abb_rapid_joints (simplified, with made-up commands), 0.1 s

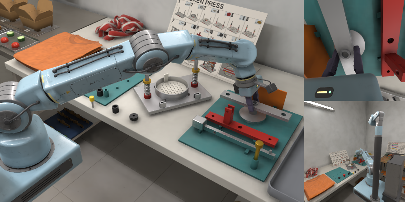R joints 41 68 19 44 -59 72 -130, 640 -470 908, 1 -35 -94, -100 -2 0, 36. Torso joints 533. Base. Camera -251 -755 1580, 63 51 -59, 62 -78 -2
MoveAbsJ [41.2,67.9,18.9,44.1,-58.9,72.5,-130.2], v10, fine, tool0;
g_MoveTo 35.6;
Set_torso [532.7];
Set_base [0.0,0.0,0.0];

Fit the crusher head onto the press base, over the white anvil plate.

MoveAbsJ [41.2,67.3,18.9,44.1,-58.8,73.1,-130.6], v30, fine, tool0;
g_MoveTo 25.8;
